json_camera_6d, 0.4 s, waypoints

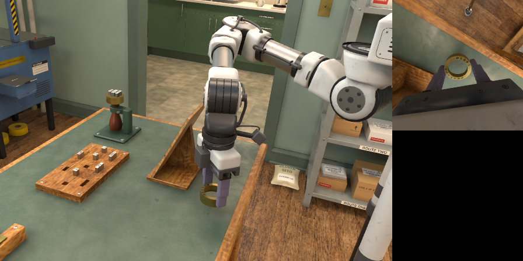R 39 134 747, -5 89 45, 38 43 -82, 59. Base. Camera 497, 8 -89 -44
{"arm": {"position": [0.039, 0.134, 0.747], "rotation": [0.923, -0.134, 0.362, 0.383, 0.434, -0.815], "gripper": 0.059}, "base": [0.000, 0.000, 0.000]}

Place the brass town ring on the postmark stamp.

{"arm": {"position": [0.047, 0.032, 0.714], "rotation": [0.989, 0.106, -0.104, -0.140, 0.437, -0.889], "gripper": 0.049}, "base": [0.000, 0.000, 0.000]}
